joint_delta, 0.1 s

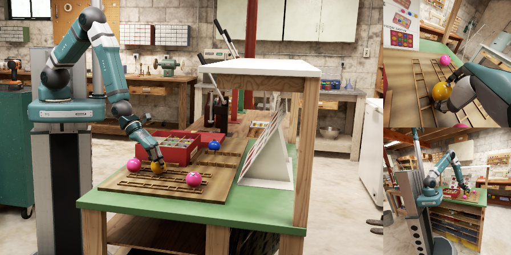R joints -41 42 119 -26 29, 465 386 895, -4 35 -94, 95 31 8, 32, tips 15 13 124, 16 78 125, 6 44 67. Torso joints 689. Base. Camera 1797 217 1308, -96 21 -20, 21 98 3

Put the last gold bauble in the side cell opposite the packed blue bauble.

R496506510454440486t501505499i500494499m500500500 B500500500
